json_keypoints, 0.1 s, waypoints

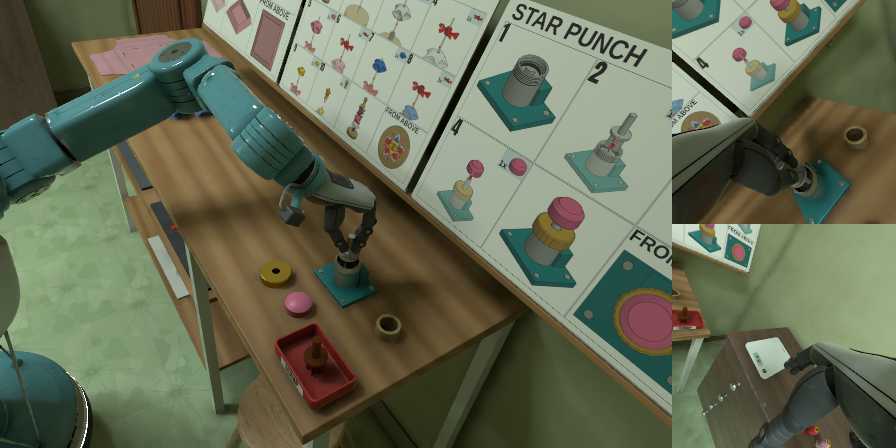R 567 -27 273, 0 0 -100, 100 0 0, 96, tips 15 -12 123, 21 106 124, 4 106 125. L 656 463 92, 6 7 -100, -56 -82 -9, 2, tips 16 -38 124, 24 -54 125, 6 -57 125. Base. Camera 900 -24 581, -37 67 -64, 84 54 8
{"right": {"points": [566.7, -26.8, 392.9, 508.7, -26.8, 273.0, 624.7, -26.8, 272.9], "thumb": [15.0, -11.9, 123.1], "index": [21.2, 105.6, 124.3], "middle": [4.0, 106.2, 125.3]}, "left": {"points": [649.0, 454.3, 211.8, 650.0, 453.4, 91.3, 662.4, 471.7, 93.3], "thumb": [15.8, -38.1, 124.0], "index": [24.3, -53.8, 125.5], "middle": [5.8, -56.7, 125.0]}, "base": [0.0, 0.0, 0.000]}

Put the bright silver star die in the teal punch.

{"right": {"points": [566.7, -26.8, 393.0, 508.6, -26.8, 273.0, 624.6, -26.8, 273.0]}, "left": {"points": [649.0, 454.2, 202.0, 650.5, 454.3, 81.6, 661.8, 470.8, 83.4], "thumb": [16.7, -46.1, 121.5], "index": [22.6, -50.4, 124.5], "middle": [6.5, -53.7, 123.9]}, "base": [0.4, 0.1, 0.000]}
